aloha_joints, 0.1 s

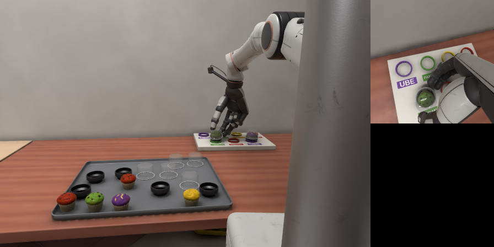R joints -6 62 40 -21 75 28, 848 130 877, -23 44 -87, 71 -54 -46, 68, tips 21 22 177, 34 111 178, 9 111 178, -14 57 93, -31 56 85. Torso joints 491. Base. Camera -215 249 1143, 97 2 -22, 3 -100 0
[-0.099, 1.080, 0.706, -0.359, 1.304, 0.494, 0.50, 0.021, 0.022, 0.177, 0.034, 0.111, 0.178, 0.009, 0.111, 0.178, -0.014, 0.057, 0.093, -0.031, 0.056, 0.085, 0.491, 0.000, 0.000, 0.000]

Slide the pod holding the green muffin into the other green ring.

[-0.145, 0.969, 0.898, -0.440, 1.123, 0.629, 0.50, 0.021, 0.021, 0.177, 0.034, 0.112, 0.178, 0.009, 0.111, 0.178, -0.014, 0.057, 0.093, -0.030, 0.056, 0.085, 0.491, 0.000, 0.000, 0.000]
